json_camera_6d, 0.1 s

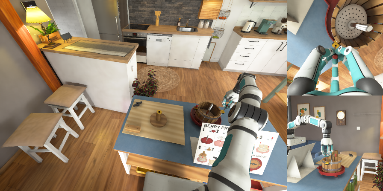R 645 82 894, 1 74 68, 34 -64 69, 10, tips 0 -13 145, 12 -4 145, 8 10 146, -7 10 145, -12 -4 146. Base. Camera 877, 0 -73 -69
{"arm": {"position": [0.645, 0.082, 0.894], "rotation": [-0.939, -0.229, 0.258, 0.345, -0.636, 0.690], "gripper": 0.010, "thumb": [0.000, -0.013, 0.145], "index": [0.012, -0.004, 0.145], "middle": [0.008, 0.010, 0.146], "ring": [-0.007, 0.010, 0.145], "little": [-0.012, -0.004, 0.146]}, "base": [0.000, 0.000, 0.000]}

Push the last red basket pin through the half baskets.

{"arm": {"position": [0.648, 0.082, 0.897], "rotation": [-0.939, -0.226, 0.260, 0.344, -0.640, 0.687], "gripper": 0.000, "thumb": [0.000, 0.003, 0.134], "index": [-0.009, 0.003, 0.131], "middle": [-0.007, -0.009, 0.130], "ring": [0.005, -0.008, 0.131], "little": [0.011, 0.003, 0.129]}, "base": [0.000, 0.000, 0.000]}
